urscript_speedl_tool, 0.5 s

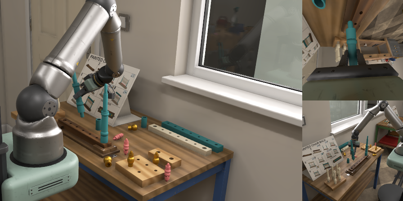R -285 489 1517, -71 65 26, -38 -5 -92, 24. Base. Camera 657, 2 31 95, 100 -7 0

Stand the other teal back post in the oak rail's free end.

speedl(in_tool([-0.042, 0.009, 0.120, -0.14, -0.47, -0.20]), a=5)
rq_move(255)
set_base([0.000, 0.000, 0.000])
